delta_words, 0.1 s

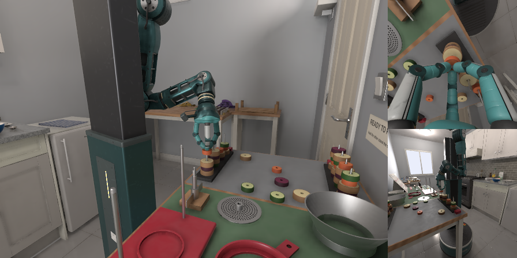R 45 249 722, 1 100 -1, 0 1 100, 6, tips 0 -12 150, 10 5 149, -9 5 149. Base. Camera 1231, 0 25 97, 100 2 0

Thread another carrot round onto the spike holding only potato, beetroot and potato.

R down 31 away 1 tipleft 1 open 16t500494504i508504505m492505505
